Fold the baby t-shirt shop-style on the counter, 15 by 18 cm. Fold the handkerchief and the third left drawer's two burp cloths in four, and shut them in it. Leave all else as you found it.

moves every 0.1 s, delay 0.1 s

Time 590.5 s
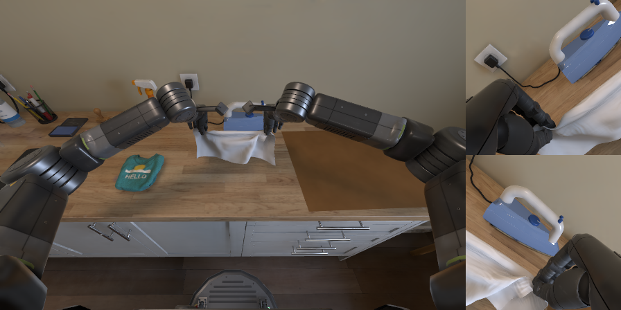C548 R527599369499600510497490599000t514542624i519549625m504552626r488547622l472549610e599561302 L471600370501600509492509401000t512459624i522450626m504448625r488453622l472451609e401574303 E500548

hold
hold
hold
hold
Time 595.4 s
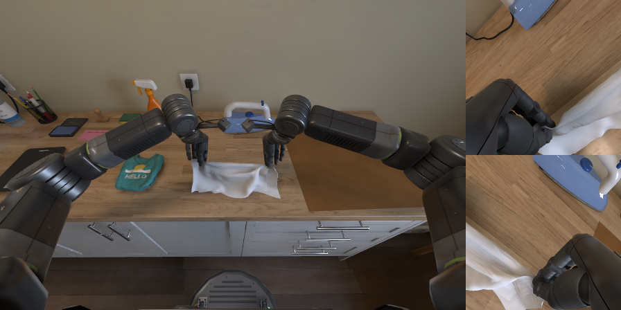C548 R527615346502594467494533594000t514542624i519549625m504552626r488547622l472549610e598566302 L471615347498594467492467406000t512458624i522450626m504448626r488453622l472451609e403579303 E500548

R500515518494500500500 L500515518495500501500
R500515518495500499500 L500514518495500500500
R500515518496500499500 L500515518495500500500
R500516518496500500500 L500516518495500500500i498514494
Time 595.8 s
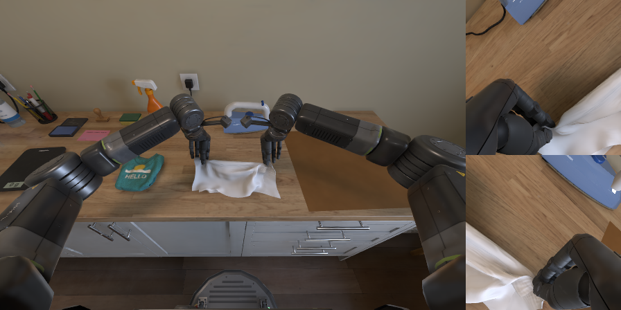C548 R527621353503591459494541591000t514542624i519549625m504552626r488547622l472549610e592568305 L471621354497591459492459409000t512458624i522450626m504448626r488453622l472451609e408580305 E500548

R500516518495500500500 L500516517496500500500
R500516517495500500500 L500515517496500501500
R500515517496500499500e481502508 L500515517496500501500
R500514518496500499500 L500514518496500500500
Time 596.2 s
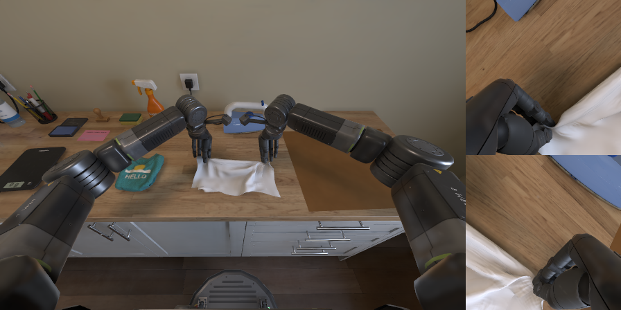C548 R527628360503588453494547588000t514542624i519549625m504552626r488547622l472549610e585570308 L471628361496588453493453412000t513458623i522449626m504448626r488453622l472451609e415580308 E500548

R500513520497500500500 L500513519496500500500
R500512519497500500500 L500511519497500500500
R500510517 L500510518498500501500
R500507514499501499500 L499507515
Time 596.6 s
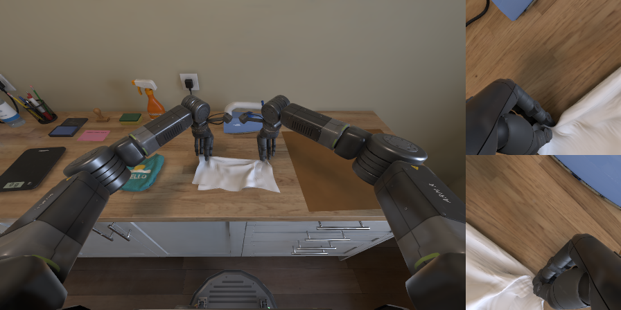C548 R527634368503585448494552585000t514542624i519549625m504552626r488547622l472549610e576572311 L472634369496585448493448415000t513458623i522449626m504447626r488453622l472451609e424580310 E500548

R500505510499501500500 L500505510500500500500
R500502506 L500502505
R500500502 L500500502500500500500
hold
